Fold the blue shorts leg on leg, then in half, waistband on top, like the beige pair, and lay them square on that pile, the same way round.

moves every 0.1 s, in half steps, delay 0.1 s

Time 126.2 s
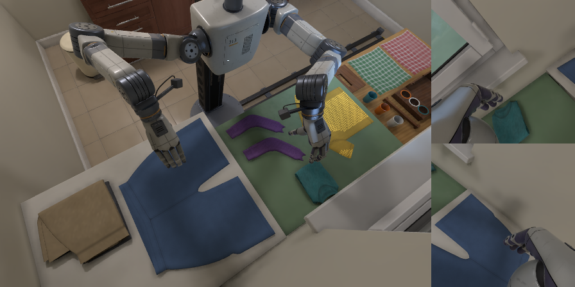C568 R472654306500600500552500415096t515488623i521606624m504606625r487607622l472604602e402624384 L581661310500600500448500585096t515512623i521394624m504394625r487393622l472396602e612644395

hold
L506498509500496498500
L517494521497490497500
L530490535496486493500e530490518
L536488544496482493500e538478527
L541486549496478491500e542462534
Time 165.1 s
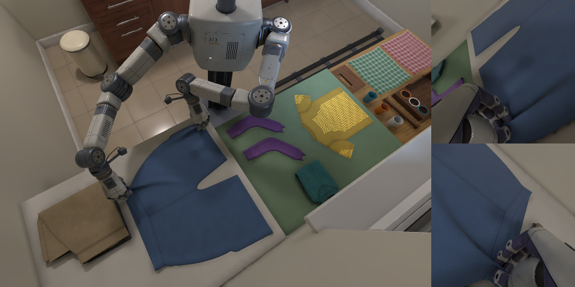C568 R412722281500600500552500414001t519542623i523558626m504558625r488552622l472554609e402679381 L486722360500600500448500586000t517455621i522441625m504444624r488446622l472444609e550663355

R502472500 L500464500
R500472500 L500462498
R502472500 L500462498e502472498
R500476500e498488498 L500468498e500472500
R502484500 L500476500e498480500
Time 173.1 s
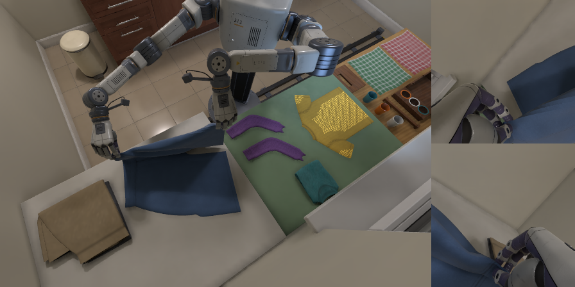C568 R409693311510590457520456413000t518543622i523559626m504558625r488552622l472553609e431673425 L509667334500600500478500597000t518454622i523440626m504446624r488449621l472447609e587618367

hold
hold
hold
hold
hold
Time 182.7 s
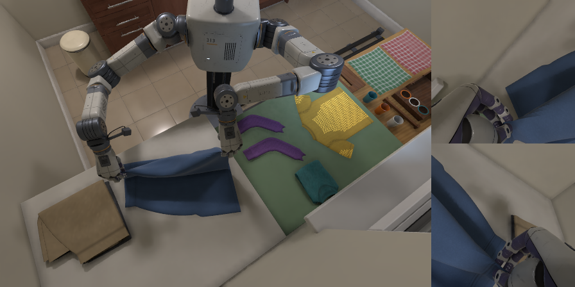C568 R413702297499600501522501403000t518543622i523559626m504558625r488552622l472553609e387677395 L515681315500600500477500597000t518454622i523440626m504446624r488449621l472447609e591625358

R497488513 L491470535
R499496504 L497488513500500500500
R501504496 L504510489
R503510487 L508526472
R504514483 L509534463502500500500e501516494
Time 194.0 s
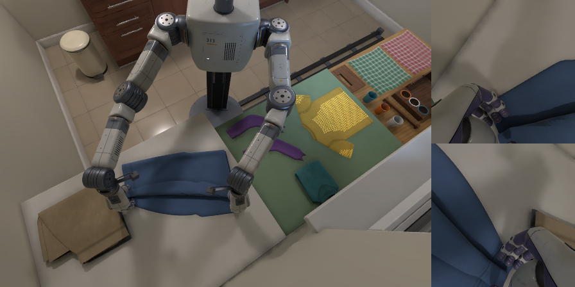C568 R417718275492594534522535409038t515520624i521573625m504573626r488574622l472576609e424666360 L524718273492594533479466591038t515479625i521426625m504427625r488426622l472424609e565657350

R499468504476500495500 L501466504476500495500i500498500e549462500
R497464507474500493500 L497462507474500495500e547460502
R498462509474500491500 L498462511474500493500e544462505
R500464508476500493500 L497464513476500495500e536466505
R498470509480500494500e455510536 L497470515481500496500e529470504
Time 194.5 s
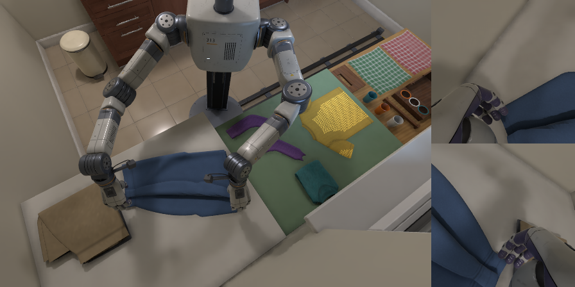C568 R417709275497599513523513404044t515518624i521576625m504577626r488577622l472579609e407674372 L524709273497599513477487597044t515483625i521423625m504424625r488423622l472421609e578647351

R498480509487500497500 L496480511487500497500e517480504
R499488504493500497500 L499490506
L500498502
hold
hold
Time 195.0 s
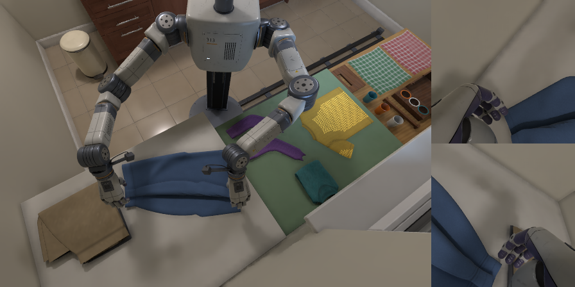C568 R417707276498600507523507403044t515518624i521576625m504577626r488577622l472579609e403674375 L524707275499600507477493597044t515483625i521423625m504424625r488423622l472421609e581644352

R507500505496502499500t500497500i500502500m500502500r500502500l500502500 L491502504496502501500t500502500i500498500m500497500r500497500l500498500
R519500510491504498500t500494500i500505500m500505500r500505500l500505500 L484502510492504500500t500505500i500495500m500494500r500494500l500495500
R528502515489506498500 L476504513487504497500i500495500m500495500r500495500
R532502516487506497500t500495500i499505500m500505499r500505500l500505500 L472502514487506497500t501505500i500495500m500496500r500496500l500496500
R534504517487506497500t500496500i499504500m500504500r500504500l500504500 L469506517485506497500t501505500i500495500m500496500r500496500l500496500
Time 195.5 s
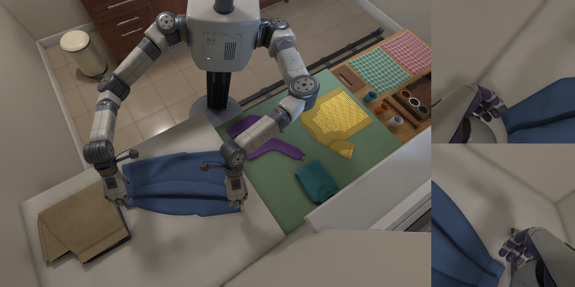C568 R422707278500600501520501402055t515512624i521581625m504582625r488582622l472584609e400678379 L520707277500600500480500598055t515488625i521418625m504418625r488418622l472416609e580644352

R537508519485506497500t500495500i500505500m500505500r500505500l500504500 L469508517483508497500t500505500i500495500m500495500r500495500l500496500
R539510518485506497500t501495500i500505500m500505500r500505500l500504500 L467510519483508497500t500505500i500495500m500495500r500495500l500496500
R539512518483508497500t501495500i500505500m500504500r500505500l500504499 L468512521483508497500t500505500i500495500m500495500r500495500l501498500e492496500
R538512516483508497500t500495500i500505500m500505500r500505500l500504499 L470514521483508497500t500505500i500495500m500495500r500495500l500496499e492498500
R538514516483508497500t500495500i500505500m500505500r500505500l500504498 L472516522483508497500t500506500i500495500m500495500r500495500l500495498e489500498
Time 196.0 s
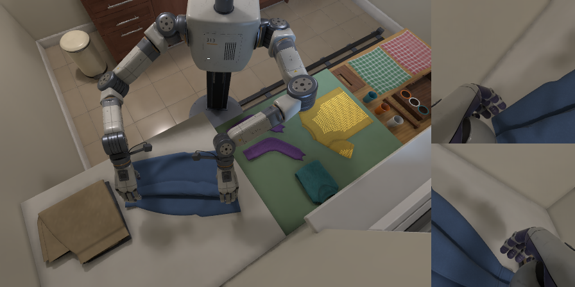C568 R430709282501599489515489402068t515506624i521588625m504588625r488589622l472590609e396682385 L514709280502599488485512598068t515495625i521411625m504411625r488411622l473410609e580643352

R541516518483506497500t500495500i500504500m500505500r500505500l500505498 L470518525483508497500i500496500m500496500r500496500l500495498e489502498
R541520518483506497500t500495500i500505500m500505500r500505500l500505498 L473522528483508497500t500505500i500496500m500495500r500495500l500495498
R536524517483506497500 L475524526484508499500
R532526514483506497500 L480526523485508499500i500498500
R521528510489504498500t500499500m500501500 L484528514490506500500
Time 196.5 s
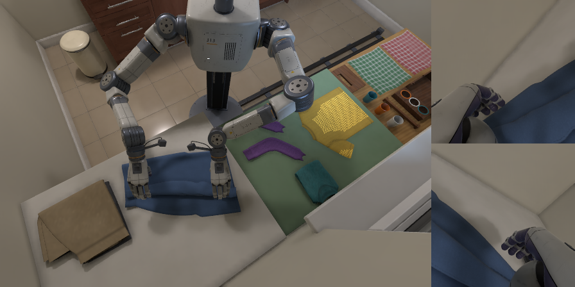C568 R439714285502596474508474404082t515498624i521595625m504595625r488596622l472597606e395690392 L507714286502596473493527596082t515502625i521405625m504404625r487404622l472404606e577645351

R511530506494504499500 L490530508496506499500
R504530499498504498500 L495530503
R501530496500504500500 L498524498500504500500
R500518490 L498516492
R501510485 L501506484
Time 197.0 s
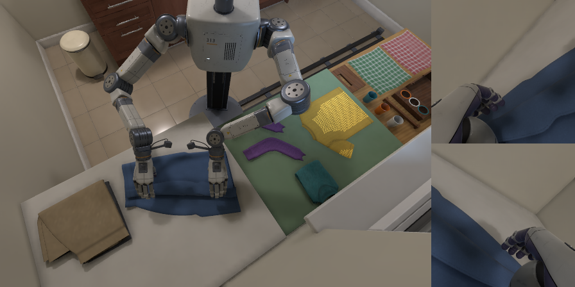C568 R441720285502596471505471404083t515498624i521595625m504596625r488596622l472597606e396693393 L505720286501596471496529596083t515502625i521404625m504404625r487404622l472403606e577649351

R502502481 L501502477
R502500479 L500500473e492500500
R501500475 L500502471e490498500
R502500473 L502500469t500499500
R502502471 L503500467
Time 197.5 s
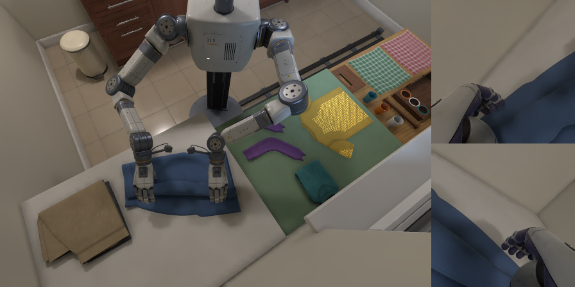C568 R441720280502596471505471404083t515498624i521595625m504596625r488596622l472597606e399694389 L505720280501596471496529596084t515503624i521404625m504404625r487404622l472403606e574649350

R502502471 L503500465
R502502469 L502500463t500498500
R502502469 L500502463
R501500477 L499502476
Lt500498500
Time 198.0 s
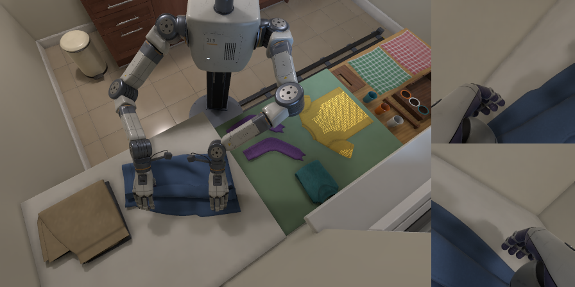C568 R442721274502596471505471404083t515497624i521595625m504596625r488596622l472597606e403693385 L506721273501596471496529596083t515503624i521404625m504404625r487404622l472403606e572651350

L502500498
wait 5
Lt500499500
L500502498
hold
hold
Lt500499501
R500500500 L500500502
L500502510
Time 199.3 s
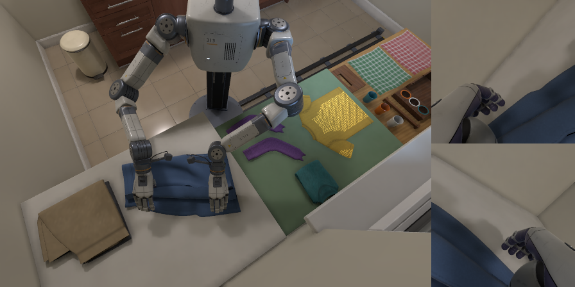C568 R442720273502596471505471404083t515497624i521595625m504596625r488596622l472597606e403693384 L506721272501596471496529596083t515502624i521404625m504404625r487404622l472403606e572652350

R500498502 L501502516
R498496502 L501502522
R498496502 L498500521t500502499e506492501
R498496502 L498502521e502492500
L497500515t499503499
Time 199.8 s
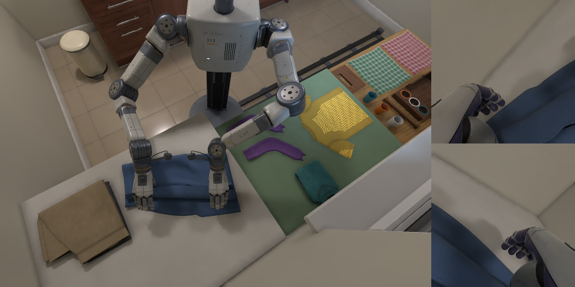C568 R442720273502596471505471404083t515498624i521595625m504596625r488596622l472597606e403693384 L506721277501596471496529596081t515500625i521404625m504404625r487404622l472403606e574651350

R500498502 L498496509t499503499
R502496498 L500492498t499504500
R500496492 L500490490t500503500
R501498485 L502492481t500501500
R502500481 L501494475t501498500
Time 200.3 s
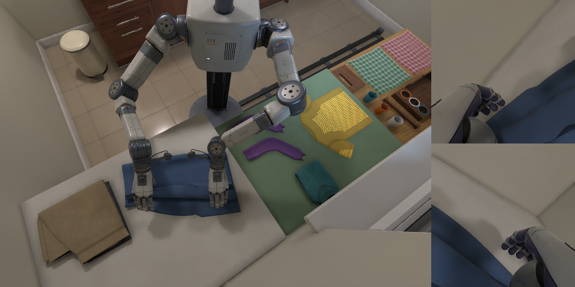C568 R441719273502596471505471404083t515498624i521595625m504596625r488596622l472597606e403693384 L506719277501596471496529596085t514504624i521404625m504404625r487404622l472403606e574650350

R501500477 L502498469
R503500475 L501500465
R500500473 L500500463
R502500473 L502500463e482506500
R502500473 L502500463e480504500
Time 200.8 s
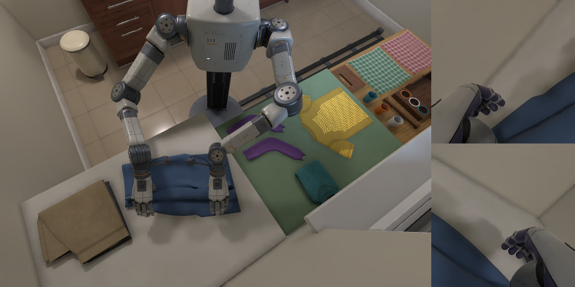C568 R442719267502596471505471404083t515498624i521595625m504596625r488596622l472597606e407692380 L506719269501596471496529596083t515502624i521404625m504404625r487404622l472403606e571652350

R503500475 L503500465
R502500481 L502500473
hold
R500500498 L499500496
hold
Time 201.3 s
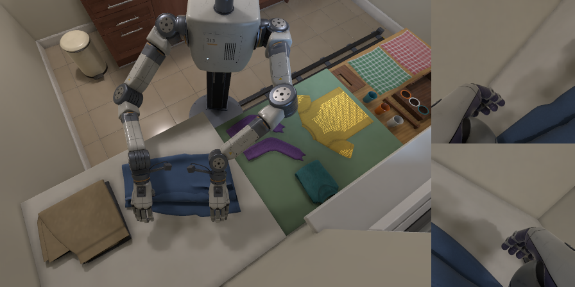C568 R442719263502596471505471404083t515498624i521595625m504596625r488596622l472597606e410691377 L506719263501596471496529596083t515502624i521404625m504404625r487404622l472403606e567653350

hold
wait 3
R501500496 L501500496
R500500492498500500500 L502500489498500500500
R501500485 L503498483496500499500
R501500484 L502498481494500499500
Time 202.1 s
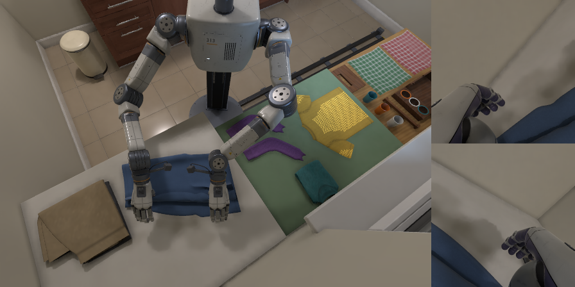C568 R442719262502596471505471404083t515498624i521595625m504596625r488596622l472597606e411691376 L506719262501596470496530595083t515502624i521404625m504404625r487404622l472403606e567654350

R502500481 L502498481
R502500481498500500500 L502500479494500501500
R504500481 L501498477494500499500
R504500479498500498500 L503498475494500499500
R504500479498500498500 L503498475494500499500
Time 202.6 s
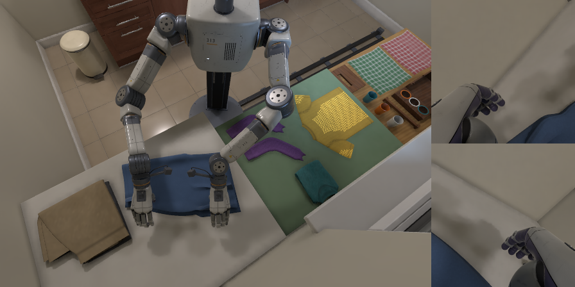C568 R443719258501595470506470405083t515498624i521595625m504596625r488596622l472597606e415690373 L507718257501594466497534594083t515502624i521404625m504404625r487404622l472403606e564656350

R501500477 L505500474494500499500
R503500477498500500500 L503500475492500500500
R503498477496502501500 L502500473492500500500
R503500477 L502498473492500500500
R501500477 L503498475494500501500
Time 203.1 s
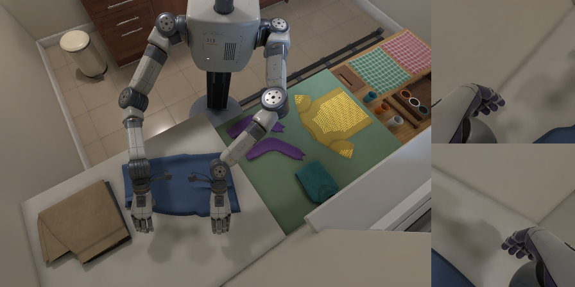C568 R443719253502595468505468405083t515498624i521595625m504596625r488596622l472597606e418689370 L508718251502592461497539592083t515502624i521404625m504404625r487404622l472403606e561659351

R502500479498500500500 L503498477494500501500
R504500481 L503498477494500499500
R502500481 L504498479494500499500e484522503
R503500483 L502500481494500499500e484526503
R501500485498500500500 L503500483e487522507
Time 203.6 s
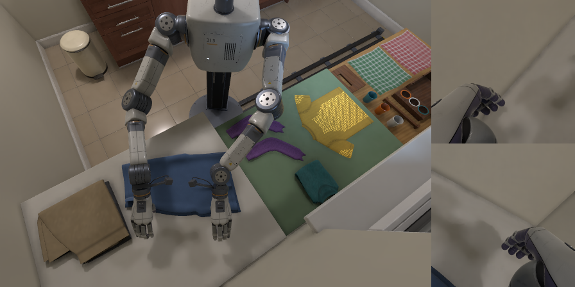C568 R444719248502594467505467406083t515498624i521595625m504596625r488596622l472597606e423687367 L508717245502590457497543590083t515502624i521404625m504404625r487404622l472403606e557662351

R501500487 L503500485496500501500e486520503
Le492508502
hold
hold
R500500500 L498500500
